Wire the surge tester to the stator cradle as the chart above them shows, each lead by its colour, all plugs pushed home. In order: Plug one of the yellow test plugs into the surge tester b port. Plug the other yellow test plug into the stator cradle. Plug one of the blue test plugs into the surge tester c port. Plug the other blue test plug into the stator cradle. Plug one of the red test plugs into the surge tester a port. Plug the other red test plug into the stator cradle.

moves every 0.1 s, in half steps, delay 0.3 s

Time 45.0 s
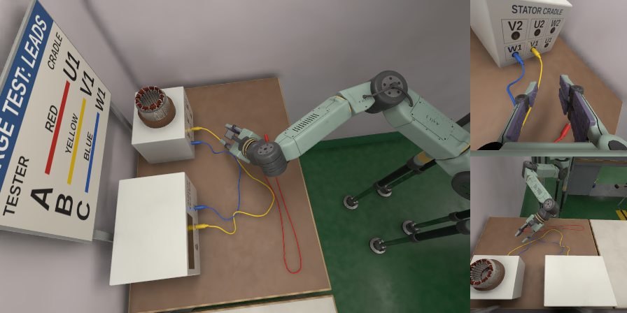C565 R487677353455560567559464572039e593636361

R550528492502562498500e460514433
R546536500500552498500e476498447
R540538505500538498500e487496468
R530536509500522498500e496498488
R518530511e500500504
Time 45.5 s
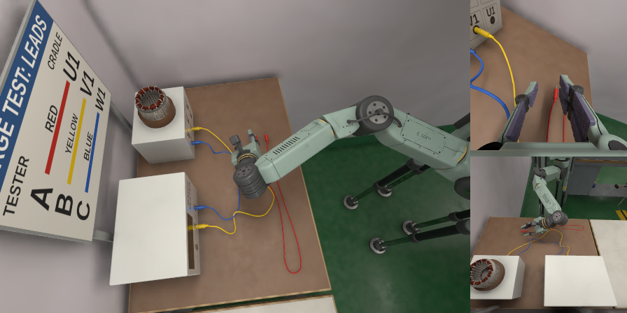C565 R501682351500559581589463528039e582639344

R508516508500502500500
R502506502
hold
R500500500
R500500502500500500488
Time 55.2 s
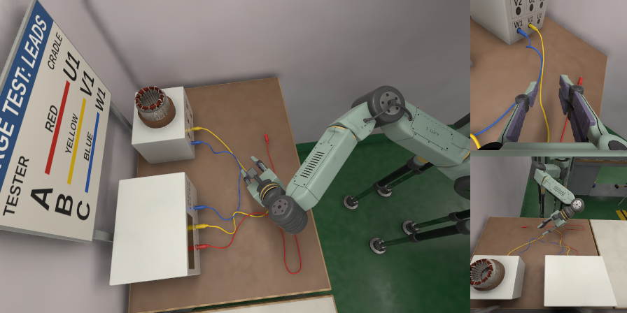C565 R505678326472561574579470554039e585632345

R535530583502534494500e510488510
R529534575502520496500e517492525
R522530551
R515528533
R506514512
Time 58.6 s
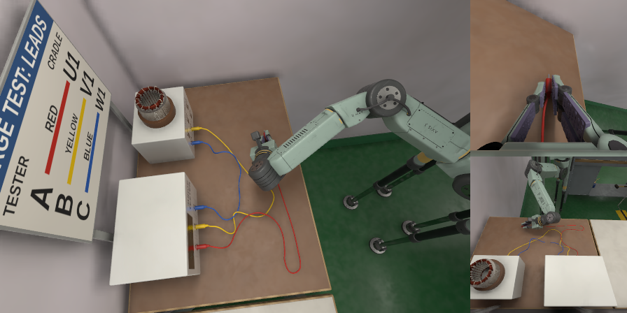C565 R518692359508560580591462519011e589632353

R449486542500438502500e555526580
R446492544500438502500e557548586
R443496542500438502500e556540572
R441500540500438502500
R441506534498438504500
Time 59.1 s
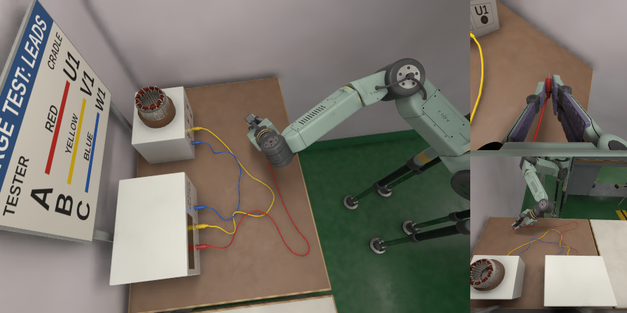C565 R505682370473560575574463556011e601628366

R441510530498438502500
R439512528498436502500
R437514524496438502500
R431516520496444502500
R423516515498452502500
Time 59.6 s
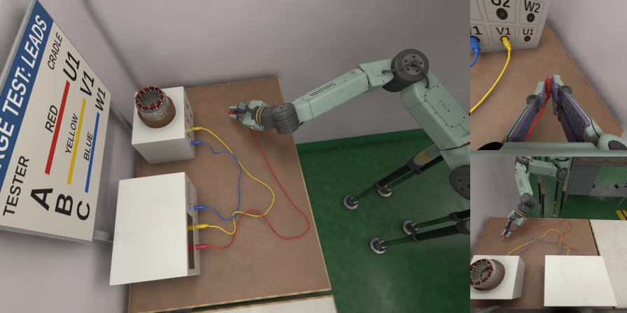C565 R490682380437560548533464587011e613637380

R422516507500470504500
R424516503500486504500
R442512498
R460506495
R480504495
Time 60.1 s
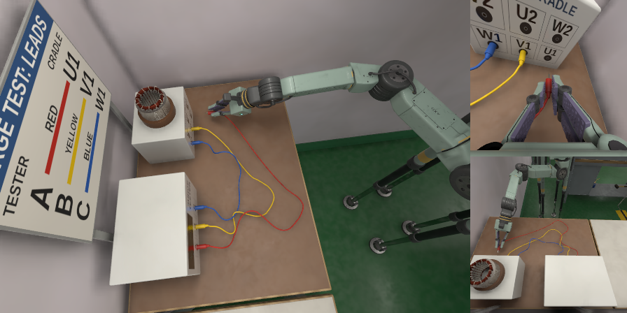C565 R470686385422561514490466594011e608649380

R494502498
hold
hold
hold
hold
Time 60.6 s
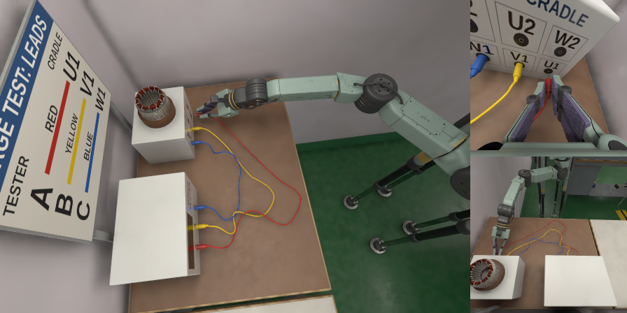C565 R461687385421560513489466593011e600653373

R494502500500498498500
R490502500
R488500498
R490498500
R488500498
R486502498
R484502497
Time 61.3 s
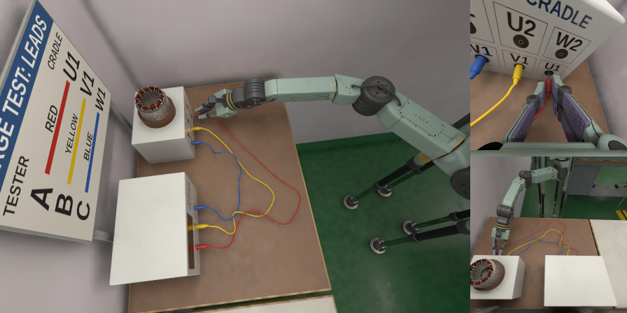C565 R459688384421561512488466593011e598653371

R482502497
R484500495
R484500495
R484500495
R488502496
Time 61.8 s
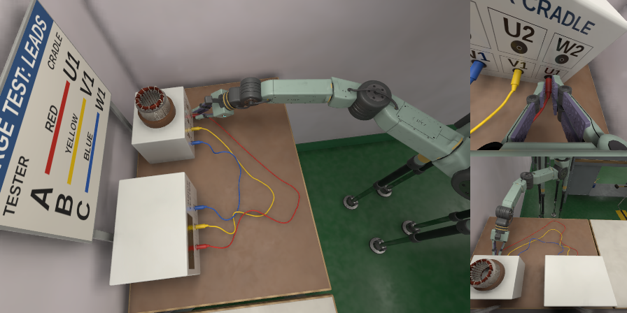C565 R457688384422561512488466593011e594654368

R490502496500498502500
hold
hold
R496502498
R500502500
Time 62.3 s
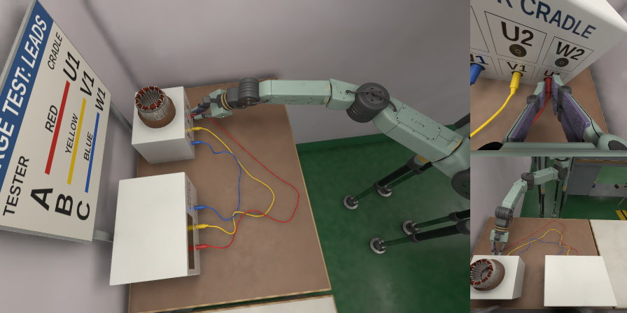C565 R455687384422562512488466593011e593654366

R504502500
R504502502
hold
R504500502
hold
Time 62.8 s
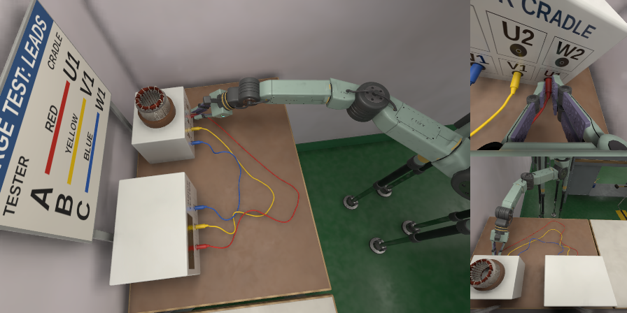C565 R456687384421561512488466593011e594654367

hold
R500500500500500500500
hold
hold
hold
R502500500500500500510
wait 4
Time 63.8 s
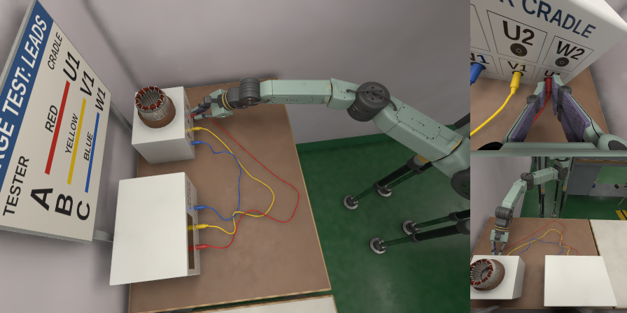C565 R456688384421560511487466593011e594655367

hold
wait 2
R520484505500500498513
R546464508500500498526
R574444511496500502500
R590436509492500504533
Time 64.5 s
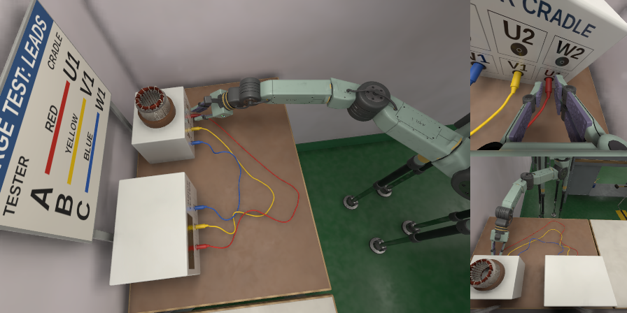C565 R456687384421561511487466593021e594655367

R596436511486498504500
R598436511480496505500
R588446509480496505500
R572456506482496505500
R554468504
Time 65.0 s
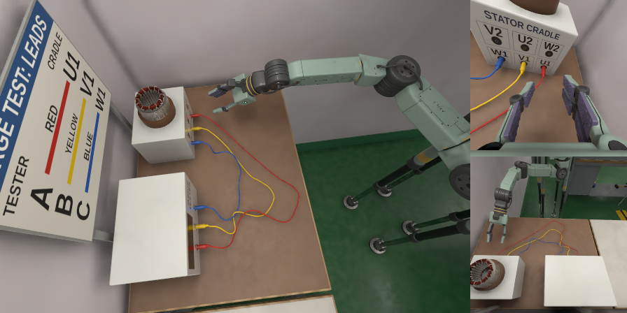C565 R478672387420559507488473595056e614645383

R536480503494498500500
R518490503
hold
R500500500
hold
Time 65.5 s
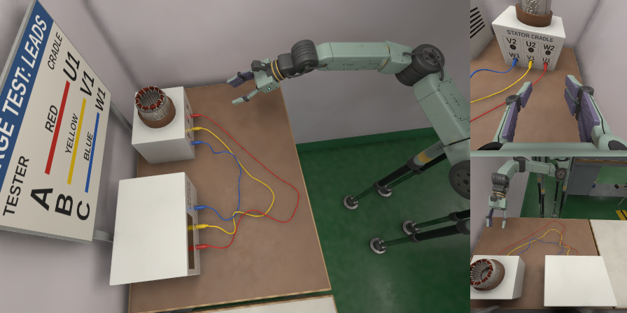C565 R493663388418557499487483598059e632643391

hold
hold
hold
hold
hold
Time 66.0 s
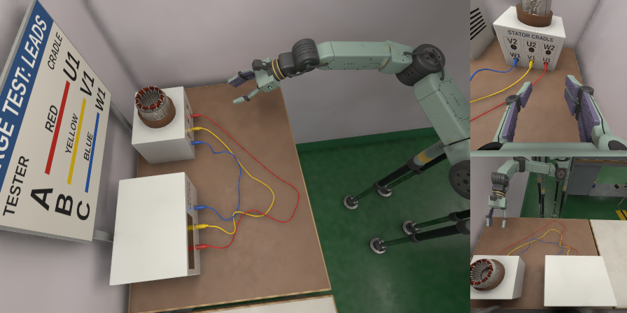C565 R493662388418557499487483598059e633643391

hold
hold
hold
hold
hold
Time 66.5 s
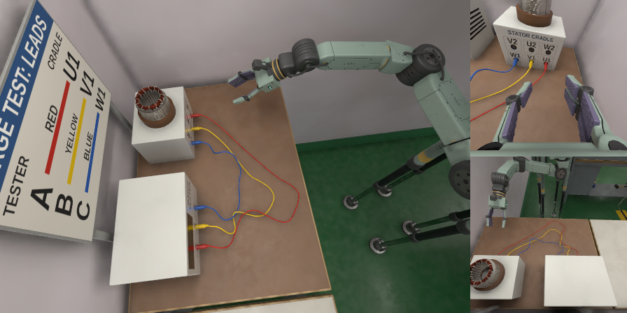C565 R493662388418557499487483598059e633643391

done
